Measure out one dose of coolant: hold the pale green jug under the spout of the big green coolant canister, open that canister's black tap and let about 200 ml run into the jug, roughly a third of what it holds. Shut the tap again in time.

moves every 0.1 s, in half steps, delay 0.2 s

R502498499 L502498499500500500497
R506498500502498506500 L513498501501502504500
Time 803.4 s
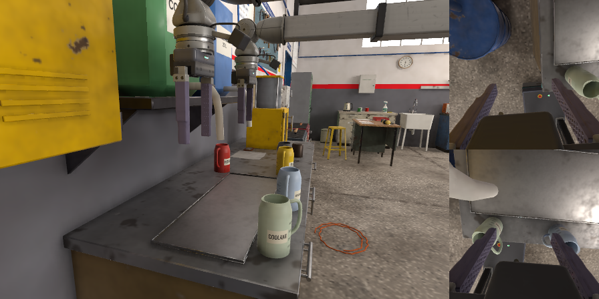C511 R517522448500600500533500594080e540459440 L488522368500600500533500594080e512459360

R512496504505496513500 L533496506504508509492
R520494507507494523500 L557494514507514517500
R525488507511492532500 L575492520509518522487
R526482507513492538500 L583488525512520525500
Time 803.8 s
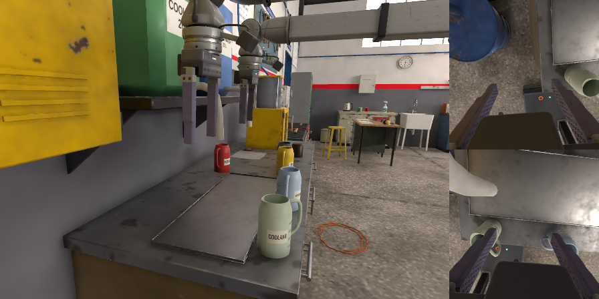C511 R518522449494600502532500595080e544459439 L492522369496600502537500593074e516459360

R523476504511490539500 L581486530515522526495
R516470502512490540500 L579482535517522526500
R513464499512490540500 L577480540517522526494
R510458498509490539500 L575476541517522526500
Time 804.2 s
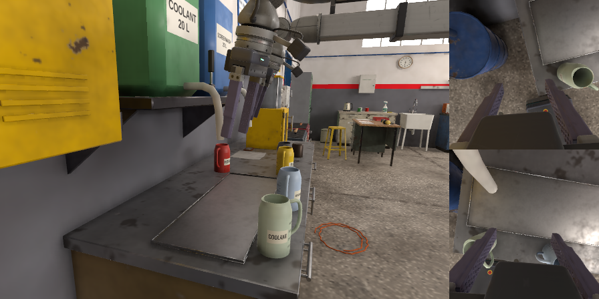C511 R522519450469595508525500597080e562459436 L508520375480597512549500587061e540459358

R509454494507490540500 L574474544519522525495
R508448493507492540500 L572472546520522522500
R506442489507492540500 L569468550520522522494
R506438487507490540500 L570466552520522522500
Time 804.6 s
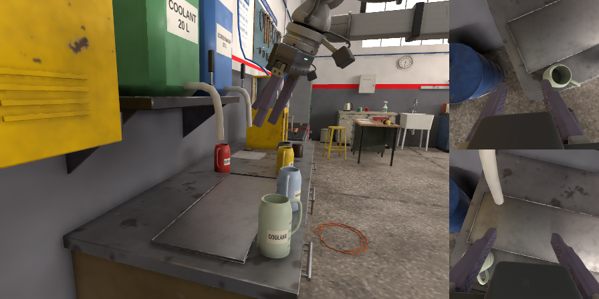C511 R524511450444582510519500598080e580459434 L522516384466590527562500578050e564459356

R507434484507490540500 L570462552521522520495
R508430482506490541500 L568460552523522519500
R506426478506490541500 L566456553525522518494
R506420478504490542500 L567454555525522518500
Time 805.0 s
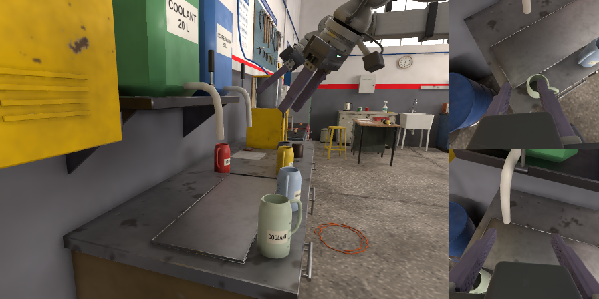C511 R525499447423563509512500599080e595459431 L536509395459580544573500568039e582459354

R508418477504490542500 L568452552525522518500
R509426479504492537500 L559454545523520514500
R509436484501494530500 L547462537520516512500
R504456488500496522500 L529474523514512507500
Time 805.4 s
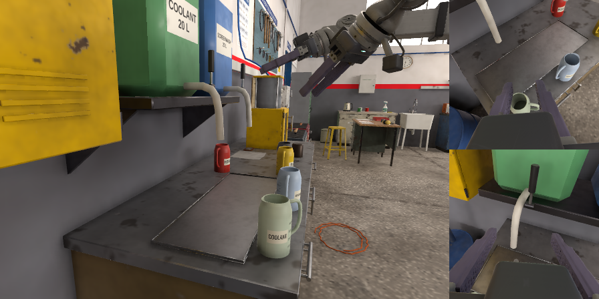C511 R527484443408539505505500600080e606459429 L550501405457566562583500556033e596459352

L513486510506506504497
hold
R499498498
hold
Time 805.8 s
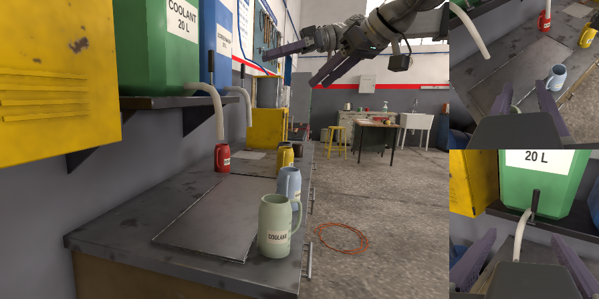C511 R528477441404528503503500600080e610459428 L555496410459559570586501551033e601459351

hold
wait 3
R499498498500498500500
hold
hold
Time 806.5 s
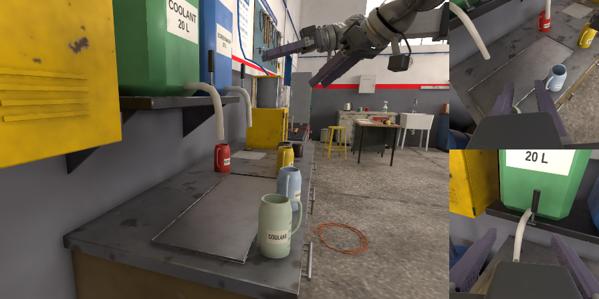C511 R528477441404528503503500600080e610459428 L555496410459559570586500550030e601459351

hold
R501500497 L500500500
R501506497e501508497 L500506500e500508500
R499516498e499518498 L502516499e500518500
R500524500e500526500 L501524497e499526498
R500532500e500534500 L499532498e500534500
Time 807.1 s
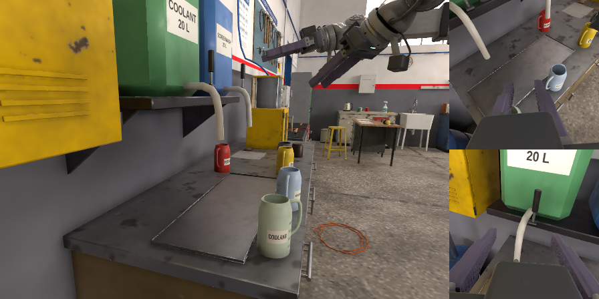C511 R528477441404528502502500600080e610460428 L555497410459559570586500550030e601460351

R500540500e500540500 L500540500e498540501
R500548500e499546498 L500548500e499546503
R500554500e499548498 L500554500e497548503
R500558500e497548499 L500558500e495548504
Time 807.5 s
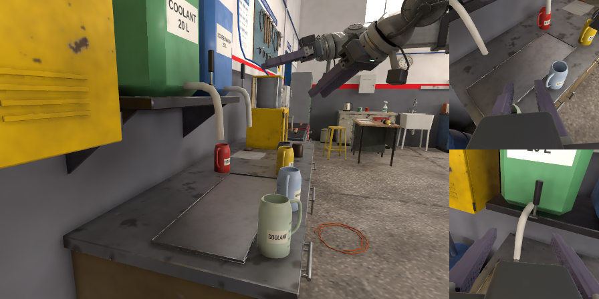C511 R528484441404528502502500600080e610466428 L555503410459559570586500550030e601466351

R499554498e499546498 L500556500e497546503
R501552497e499548498 L499554498e498548501
R502554499e499548498 L499554498e498548501
R500552500e500548500 L499552498e498548501
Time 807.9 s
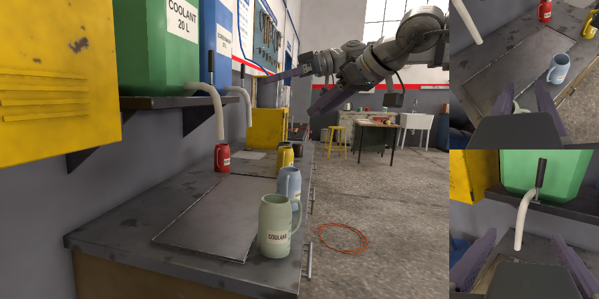C511 R527495441404529502502500600080e610476428 L555514410460560569586500550030e600476352

R500550500e500546500 L500552500e500546500
R500550500e499548498 L500552500e500548500
R500550500e499548498 L500552500e500548500
R500552500e499548498 L502552499e500548500
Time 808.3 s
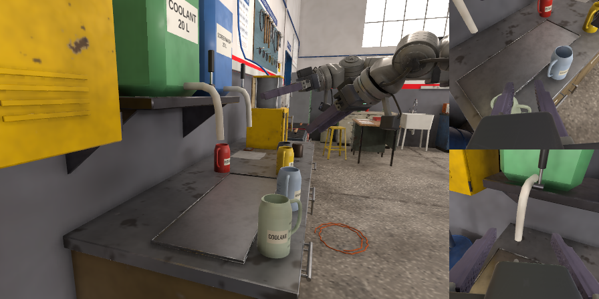C511 R527505441404529502502500600080e610486428 L555524410460560569586500550030e600486352

R500552500e499548498 L502552499e500548500
R501552497e499548498 L500552500e498548501
R501552497e499548498 L499554498e498548501
R500552500e499546498 L499552498e498546501
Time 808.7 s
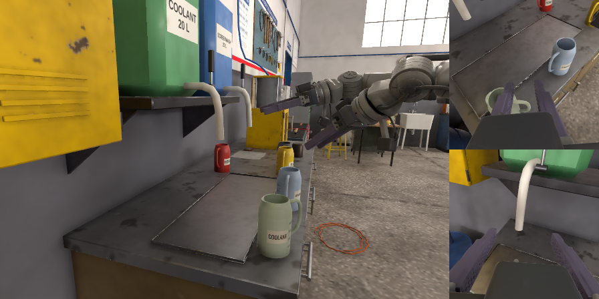C511 R527515441404529502502500600080e610496428 L555534410460560569586500550030e601496352

R500552500e500548500 L499552498e498548501
R500550500e500548500 L500552500e498548501
R500550500e499548498 L500552500e498548501
R500552500e499548498 L500554500e498548501
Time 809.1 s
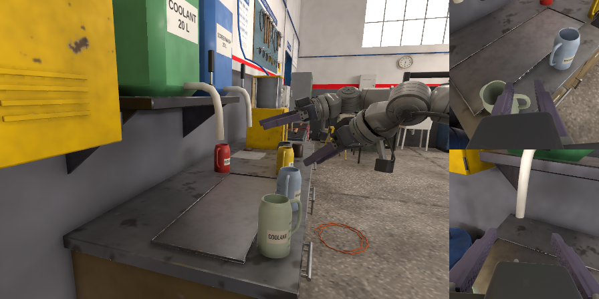C511 R528525441404529502502500600080e610506428 L555544410459560569586500550030e600506352

R500550500e499548498 L500550500e500548500
R499550498e499548498 L502552499e500548500
R499550498e499548498 L502550499e500548500
R502550499e499548498 L500552500e498548501
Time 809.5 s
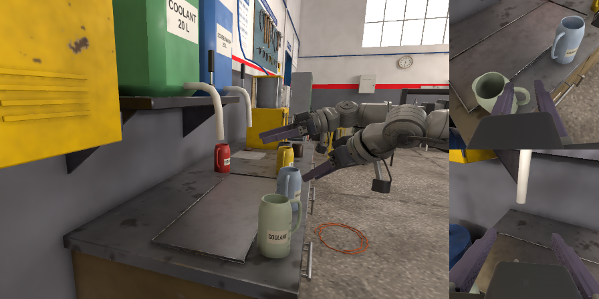C511 R527535441404529502502500600080e610516428 L555554410459560569586500550030e600516352

R502552499e500548500 L500554500e498548501
R500552500e500548500 L499552498e498548501
R500550500e499548498 L499550498e499548498
R500544500e502546499 L499544498e501546497
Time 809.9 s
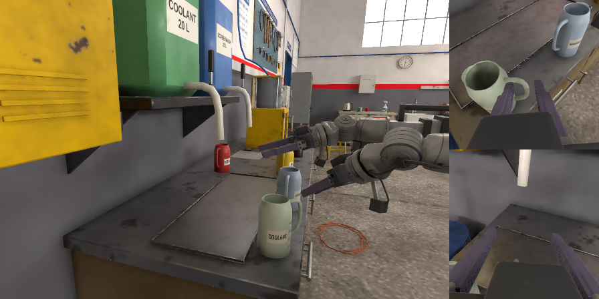C511 R528545441404529502502500600080e610526428 L555564410459560569586500550030e600526352

R500538500e502546499 L500538500e503546497
R500528500e502534499 L502528499e501534497
R499516498e501520497 L500518500e500520500
R501506497e501510497 L500508500e500510500
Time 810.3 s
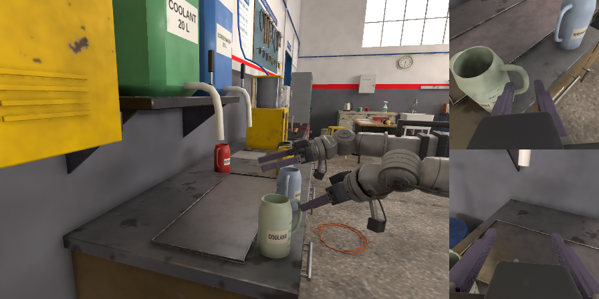C511 R527554441404528502502500600080e610536428 L555573410459559570586500551030e601536351

hold
R500500500
hold
hold
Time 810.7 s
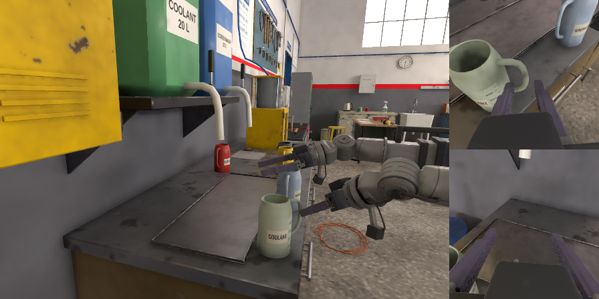C511 R528556441404527502502500600080e610539428 L555576410459559570586500551030e601539351

hold
L499506503497500497500
L496514506493500494500
L488520520489500494500
L481522533489500494500
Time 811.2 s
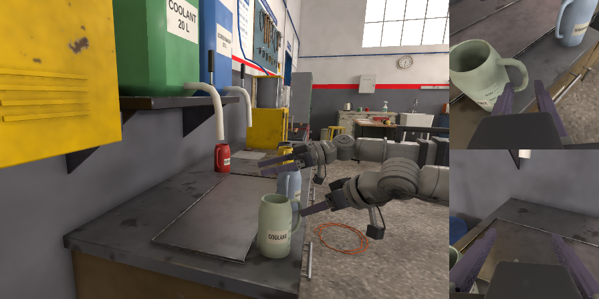C511 R527556441404528502502500600080e610539428 L555576410459559569586500550030e601539352

L477520539489500494500
L478514537491500495500
L487506522
hold
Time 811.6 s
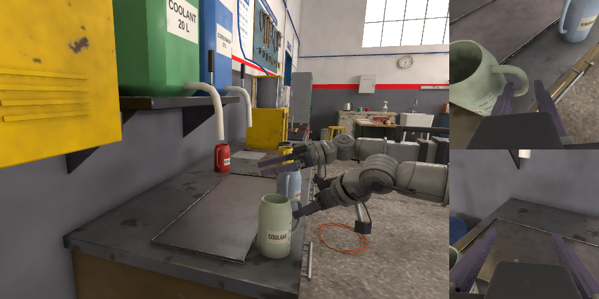C511 R527557441404528502502500600080e610539428 L551581416462566565586500550030e595539360

hold
L501498497500500500470
hold
hold
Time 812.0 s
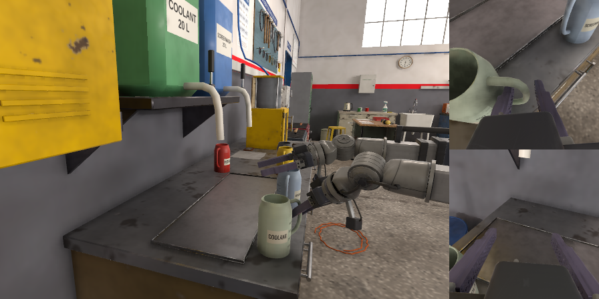C511 R527557441404528502502500600080e610539428 L550582418463568563586500550030e592539363

L500498500
hold
hold
hold
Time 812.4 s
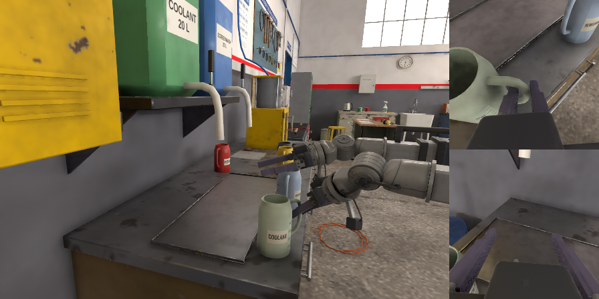C511 R527557441404528502502500600080e610539428 L550582418463568563586500550012e592539363

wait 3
R502494499 L500494500
R502482499e501486497 L500484500e500486500
R500466500e499470498 L500468500e500470500
R500452500e499458498 L501452497e501458497
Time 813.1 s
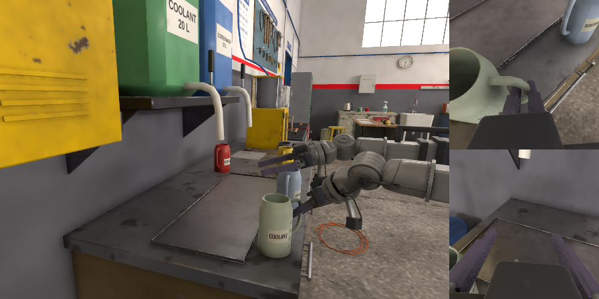C511 R528556441404528502502500600080e610539428 L550581418463568564586500550009e592539363

R499440498e502452499 L501438497e504452494
R501438497e504452499 L499436498e504452494
R500442500e502452499 L500440500e501452497
R500444500e502452499 L500442500e501452497
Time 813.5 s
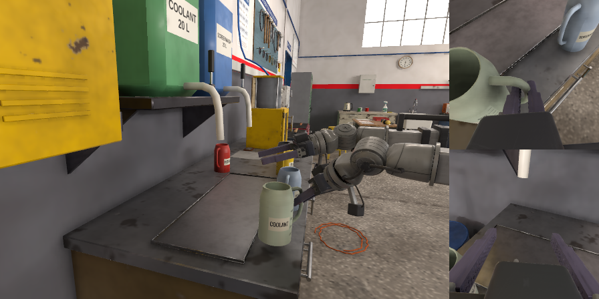C511 R527547441404526502502500600080e610531428 L550572418463567564586500550009e593531363

R500444500e500452500 L500444500e502452499
R502446499e501452497 L502446499e500452500
R500452500e499452498 L501450497e499452503
R500464500e497456499 L499462498e497456503
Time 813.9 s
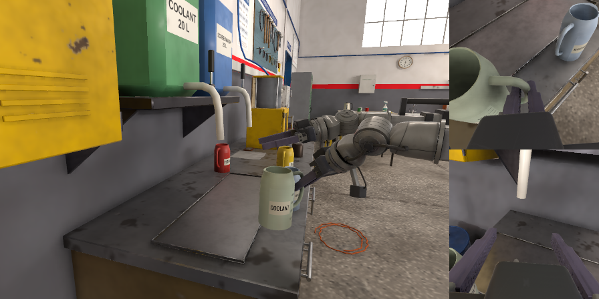C511 R528536441403526502502500600080e610521428 L550562418462566565586500550009e593521362

R499478498e497474499 L500478500e497474503
hold
hold
hold
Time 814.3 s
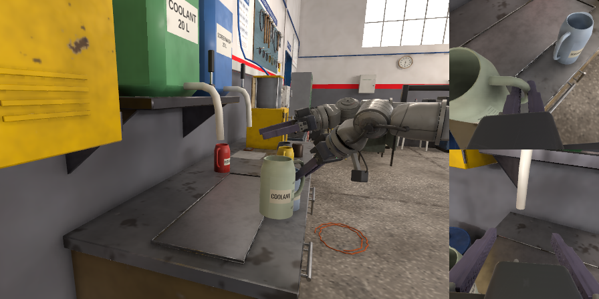C511 R527530441404528502502500600080e610513428 L550556418463568563586500550009e592513363

hold
R487482505501498508495 L488498509
R472462511500496517486 L474498521
R455442516500494528500 L460498533
R447428519501494534478 L452498541
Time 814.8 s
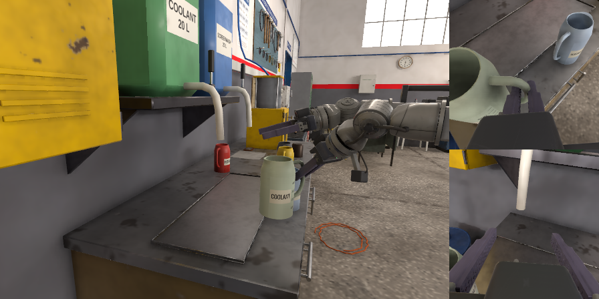C511 R527529441403526502502500600080e609513428 L549556419463568563586500550009e592513364

R444418520500492537500 L447498545
R445414518500492539479 L447498545
R444412516499492541500 L447498545
R445412513499494541491 L446498543501498502500
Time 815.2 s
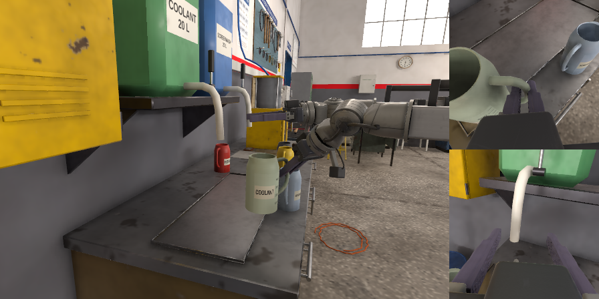C511 R517517444400506497497500600062e601513434 L540556427463568563586500550009e582513371

R445412513499494539500 L446498543
R446412511497496540495 L449498544
R445414507497496540500 L451498543
R441416504497496540500 L450496542
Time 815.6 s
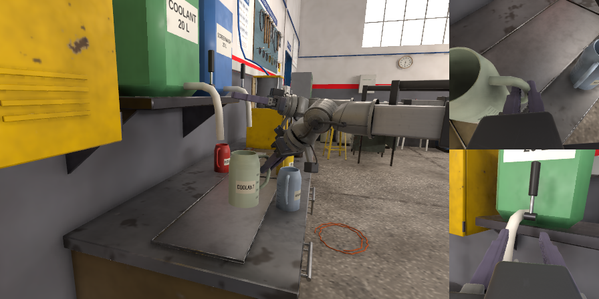C511 R505501447402480492492500600044e589513440 L529556436463568563586500551009e572513380

R442422501498496538500 L453496538
R446432500498498533497 L460496533
R456446498498500527500 L469498525
R466458496497500520500 L477496518
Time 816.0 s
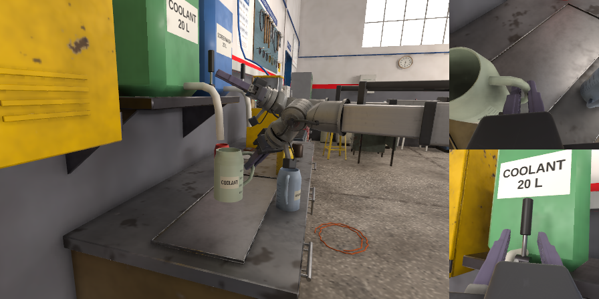C511 R493485449411455491489500599039e572513444 L518556444462568563586500551009e561513389

R481474497499500513500 L488496509
R494486496 L497496503
hold
R503496497500500500478
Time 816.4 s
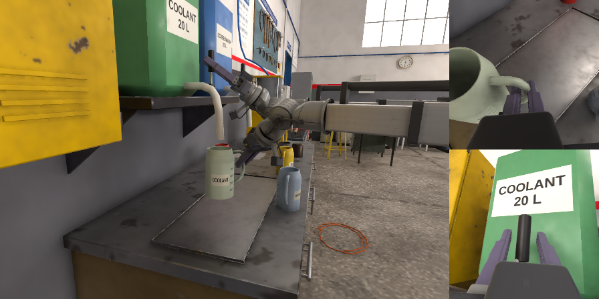C511 R486477449419442491489500599036e560513444 L513556449462568563586500551009e556513393

hold
hold
hold
hold
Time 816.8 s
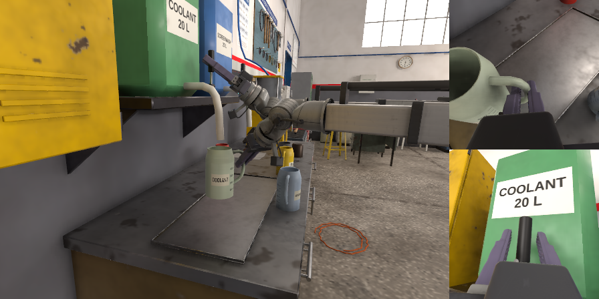C511 R486477448419442491489500599036e560513444 L513556449462568563586500551009e556513393

hold
hold
hold
hold
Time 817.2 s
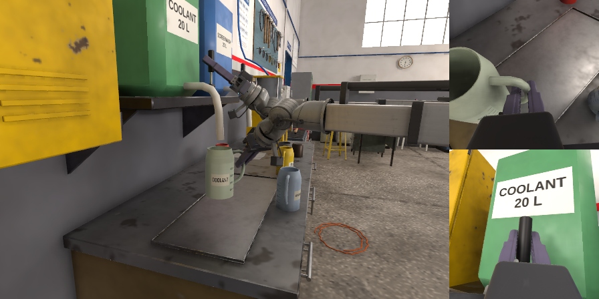C511 R486477448419442491489500599018e560513444 L513556449462568563586500551009e556513393

R502498499500500500495
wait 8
R504498499
hold
hold
R513498495509504501500
R527500491515510500500
R536504488521514498500
R540508486526516496500
R539514484525516492500
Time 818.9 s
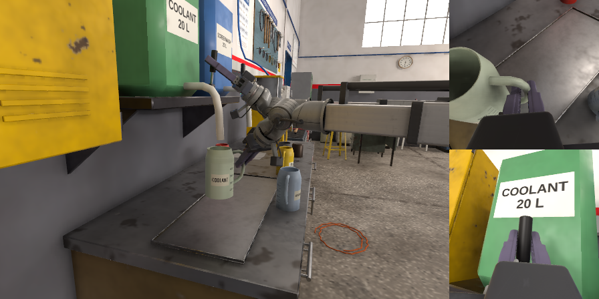C511 R489477447419442491493494600018e561513443 L513556449462568563586500551009e556513393

R537520485526516490500
R535526486529514486500
R529528486529516486506
R522526489527514487504
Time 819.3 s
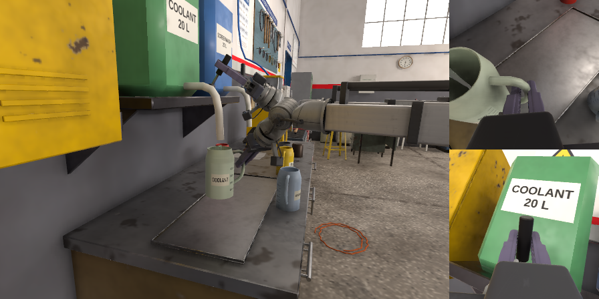C511 R496481445415448490503477597018e570513441 L513556449462568563586500551009e556513393

R516522491523512488500
R508512493515506494500
hold
R500500496
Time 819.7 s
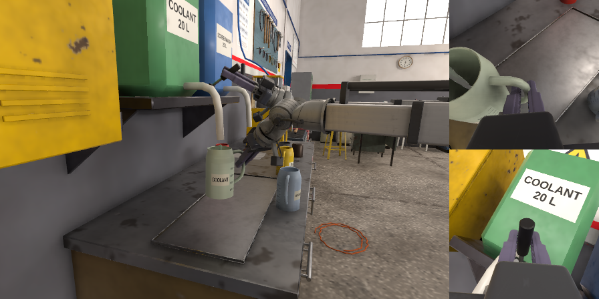C511 R500486444411456490509461592018e578513440 L513556449462568563586500551009e556513393

hold
hold
hold
hold
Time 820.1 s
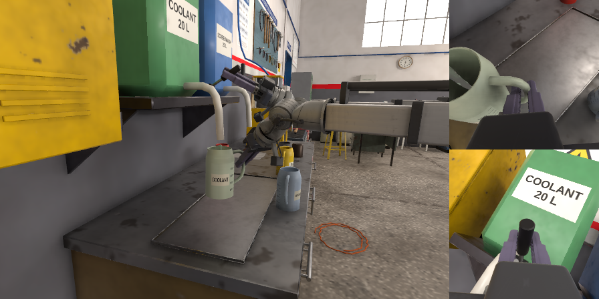C511 R500486444411457490509460591018e578513439 L513556449462568563586500551009e556513393

hold
hold
hold
hold
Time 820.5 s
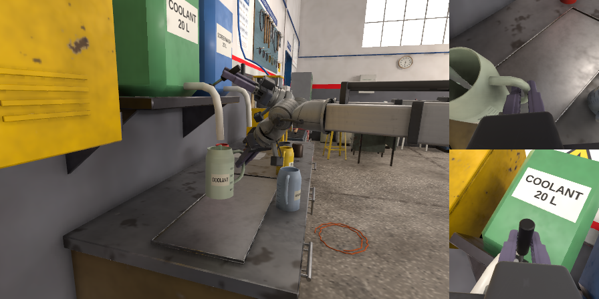C511 R500486444411457490509460591018e578513439 L513556449462568563586500551009e556513393

hold
hold
hold
hold
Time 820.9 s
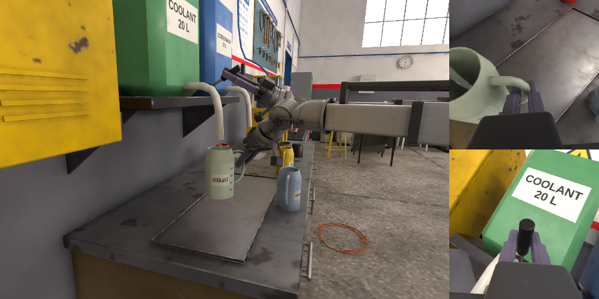C511 R500486444411457490509460591018e578513439 L513556449462568563586500551009e556513393

hold
hold
hold
hold
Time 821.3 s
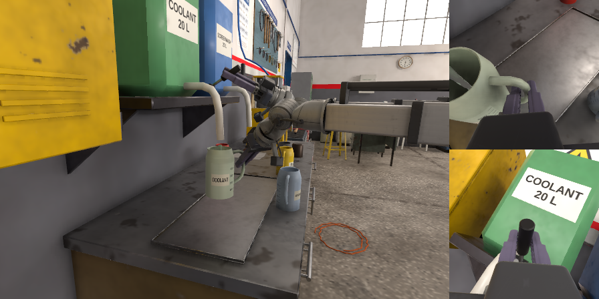C511 R500486444411457490509460591018e578513439 L513556449462568563586500551009e556513393

hold
hold
hold
hold
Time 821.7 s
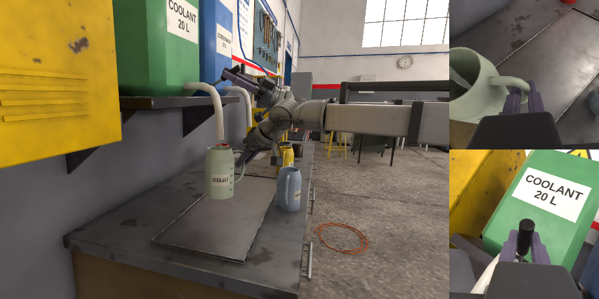C511 R500486444411457490509460591018e578513439 L513556449462568563586500551009e556513393

hold
hold
hold
hold
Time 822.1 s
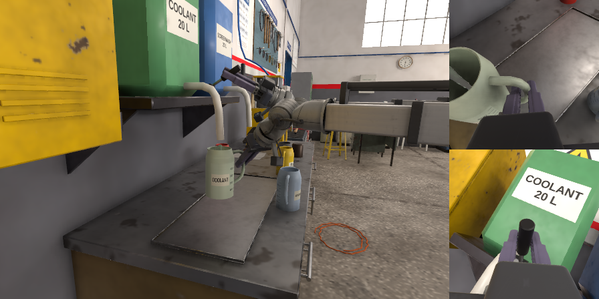C511 R500486444411457490509460591018e578513439 L513556449462568563586500551009e556513393

hold
hold
hold
hold
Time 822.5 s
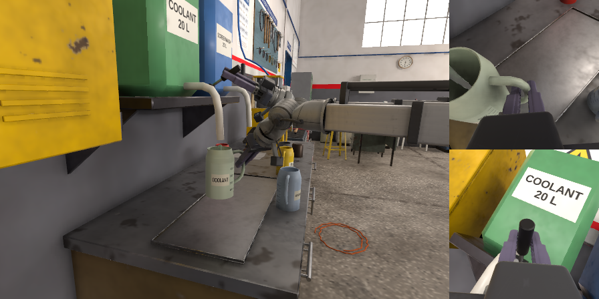C511 R500486444411457490509460591018e578513439 L513556449463568563586500551009e556513393

hold
hold
hold
hold
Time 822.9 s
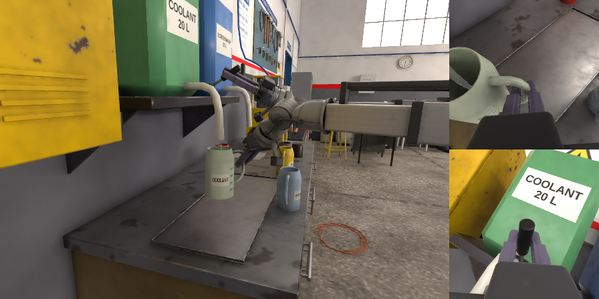C511 R500486444411457490509460591018e578513439 L513556449463568563586500551009e556513393

hold
hold
hold
hold
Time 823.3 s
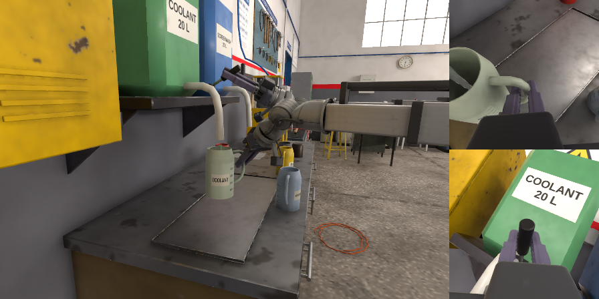C511 R500486444411457490509460591018e578513439 L513556449463568563586500551010e556513393

hold
hold
hold
hold
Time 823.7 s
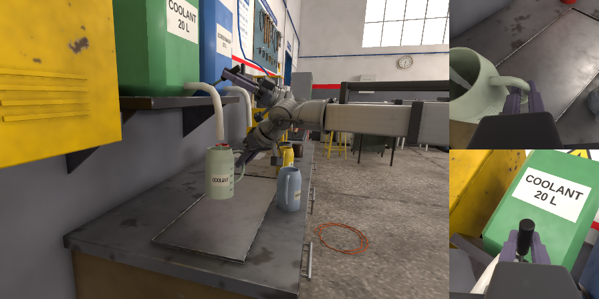C511 R500486444411457490509460591018e578513439 L513556449463568563586500551010e556513393

hold
hold
hold
hold
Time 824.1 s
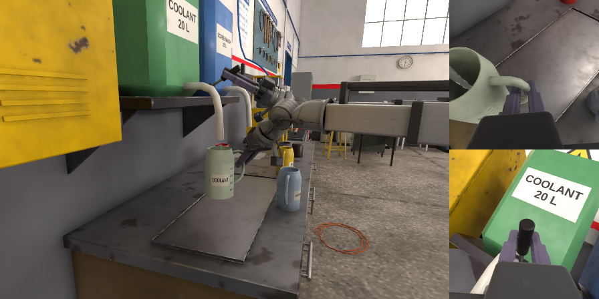C511 R500486444411457490509460591018e578513439 L513556449463568563586500551010e556513393

hold
R492486497491496506500
R482474499480492510500
R472464500474486515500
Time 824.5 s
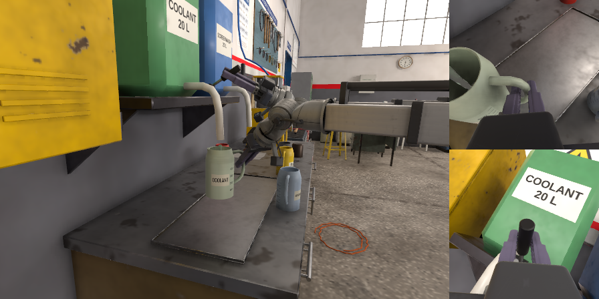C511 R500486444411457490509460591018e578513439 L513556449463568563586500551010e556513393

R465462505472484516500
R460464507471484514500
R457470511470484512506
R455478512471482507504
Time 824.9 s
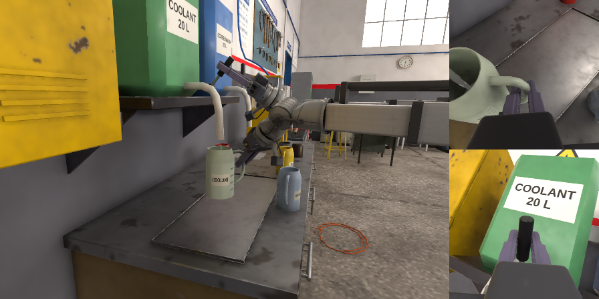C511 R495481445416447490502478598018e572513441 L513556449463568563586500551010e556513393

R453484512469478504506
R459492510470478501504
R469496508476482499500
R482498503484488498500
